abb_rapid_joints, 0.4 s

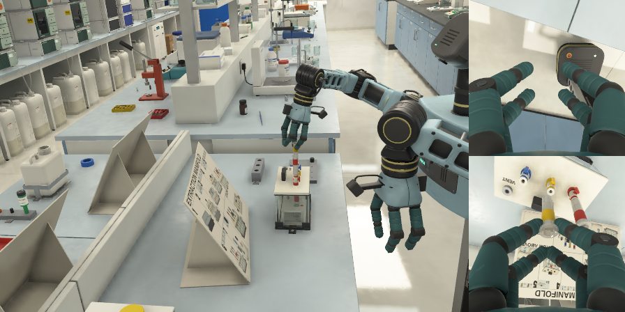R joints 116 81 -92 123 -85 93 127, 430 -313 263, 30 2 -95, -9 100 -1, 8, tips 19 -10 130, 19 14 130, -19 5 128, -19 -5 128. L joints 137 73 -108 111 -67 111 -50, 383 332 317, 0 0 -100, 0 -100 0, 30, tips 19 23 131, 19 -23 131, -19 -23 131, -19 23 131. Torso joints 640. Base. Camera 720 1002 798, -7 -92 -39, -99 11 -7
T_ROB_R: MoveAbsJ [115.5,80.7,-92.4,123.2,-85.3,92.9,127.3], vmax, fine, tool0;
T_ROB_R: g_MoveTo 8.2;
T_ROB_R: Set_thumb [18.5,-10.1,130.3];
T_ROB_R: Set_index [18.6,14.4,130.5];
T_ROB_R: Set_middle [-18.6,4.9,128.0];
T_ROB_R: Set_ring [-18.6,-5.0,128.1];
T_ROB_L: MoveAbsJ [137.4,73.1,-108.0,110.7,-67.2,110.9,-50.3], vmax, fine, tool0;
T_ROB_L: g_MoveTo 29.8;
T_ROB_L: Set_thumb [18.6,23.2,131.2];
T_ROB_L: Set_index [18.6,-22.8,131.3];
T_ROB_L: Set_middle [-18.6,-22.8,131.0];
T_ROB_L: Set_ring [-18.6,22.6,131.3];
Set_torso [640.4];
Set_base [0.0,0.0,0.0];

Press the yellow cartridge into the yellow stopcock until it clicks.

T_ROB_R: MoveAbsJ [114.4,80.5,-92.8,124.3,-86.1,91.1,128.0], vmax, fine, tool0;
T_ROB_R: g_MoveTo 0.0;
T_ROB_R: Set_thumb [18.5,13.7,117.0];
T_ROB_R: Set_index [18.6,-21.3,108.6];
T_ROB_R: Set_middle [-18.6,-21.3,109.5];
T_ROB_R: Set_ring [-18.6,21.3,109.7];
T_ROB_L: MoveAbsJ [137.4,73.2,-108.0,110.7,-67.2,110.9,-50.3], vmax, fine, tool0;
T_ROB_L: g_MoveTo 30.3;
T_ROB_L: Set_thumb [18.5,23.4,131.2];
T_ROB_L: Set_index [18.6,-23.2,131.4];
T_ROB_L: Set_middle [-18.6,-23.2,131.4];
T_ROB_L: Set_ring [-18.6,22.9,131.4];
Set_base [0.1,0.2,0.0];
